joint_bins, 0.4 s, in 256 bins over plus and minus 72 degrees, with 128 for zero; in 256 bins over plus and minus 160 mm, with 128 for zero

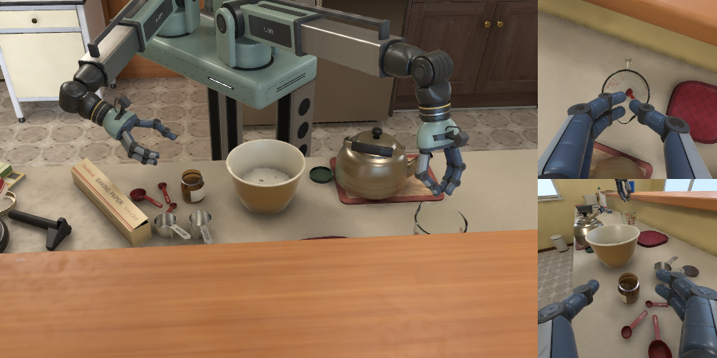R joints -25 83 168 68 -85 -5, 492 290 142, -35 86 -38, 93 38 0, 78, tips 0 -48 145, 12 47 147, -12 47 147. L joints 75 100 253 2 -79 78, 257 894 193, 12 35 -93, 89 -45 -5, 4, tips 0 11 145, 12 -10 146, -12 -10 147. Torso joints 693. Camera 1155 1197 895, -60 -51 -61, -65 76 1

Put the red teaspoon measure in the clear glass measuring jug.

128 128 128 128 128 128 158 128 128 128 128 128 128 128 128 128 128 130 125 128 126 128 9 128 128 128 128 128 128 128 128 128 128
